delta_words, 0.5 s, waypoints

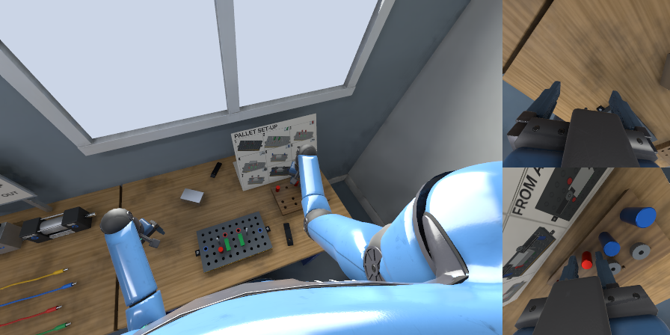R 224 853 513, 0 100 0, 94 0 -35, 35. L -378 776 202, 0 100 0, 57 0 82, 94. Base. Camera 901, 0 82 58, 100 0 0

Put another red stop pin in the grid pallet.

R near 1 tipaway 0 close 35 L right 0 B500500500
